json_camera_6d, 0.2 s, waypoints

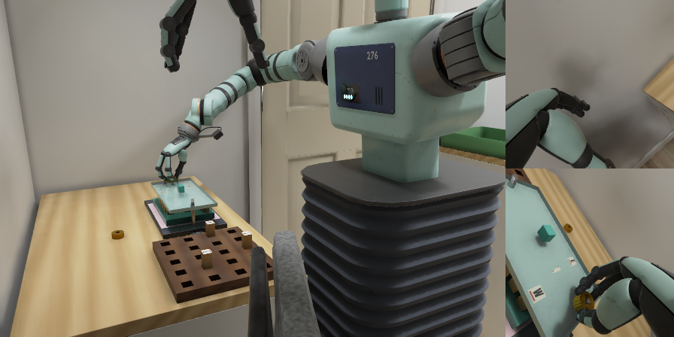R -218 23 1078, -8 97 21, -73 9 -68, 13, tips 8 28 103, 25 48 104, 3 57 105. L -35 -113 412, 1 97 25, 92 -11 39, 81, tips 13 10 103, 18 -89 104, 3 -90 105. Base. Camera 350, -1 -97 -25
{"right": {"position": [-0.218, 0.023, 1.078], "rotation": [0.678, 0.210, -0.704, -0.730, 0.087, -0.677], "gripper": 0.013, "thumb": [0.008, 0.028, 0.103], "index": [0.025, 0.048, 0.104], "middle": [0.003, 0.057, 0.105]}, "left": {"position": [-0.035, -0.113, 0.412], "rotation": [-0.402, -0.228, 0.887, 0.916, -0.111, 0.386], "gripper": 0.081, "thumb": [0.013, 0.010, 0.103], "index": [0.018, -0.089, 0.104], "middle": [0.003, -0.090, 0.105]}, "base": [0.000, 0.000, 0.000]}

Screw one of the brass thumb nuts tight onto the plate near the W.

{"right": {"position": [-0.218, 0.023, 1.078], "rotation": [0.659, 0.215, -0.721, -0.748, 0.084, -0.658], "gripper": 0.000, "thumb": [0.020, 0.054, 0.090], "index": [0.017, 0.035, 0.098], "middle": [0.003, 0.042, 0.099]}, "left": {"position": [-0.035, -0.112, 0.411], "rotation": [-0.402, -0.228, 0.887, 0.916, -0.112, 0.386], "gripper": 0.081, "thumb": [0.013, 0.010, 0.103], "index": [0.018, -0.089, 0.104], "middle": [0.003, -0.090, 0.105]}, "base": [0.000, 0.000, 0.000]}
